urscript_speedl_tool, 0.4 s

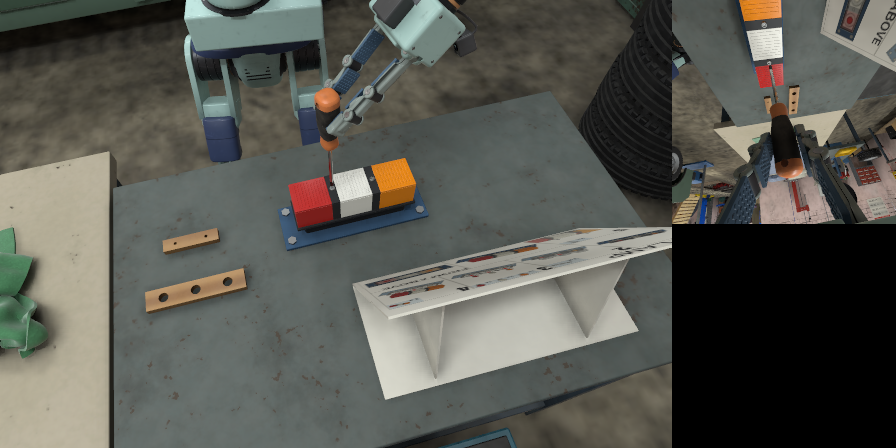R -16 445 436, -65 71 -28, 41 1 -91, 32. Camera 720, -3 86 50, 100 4 0

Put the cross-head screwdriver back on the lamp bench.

speedl(in_tool([0.031, 0.000, -0.041, -0.47, -0.01, -0.45]), a=5)
rq_move(255)
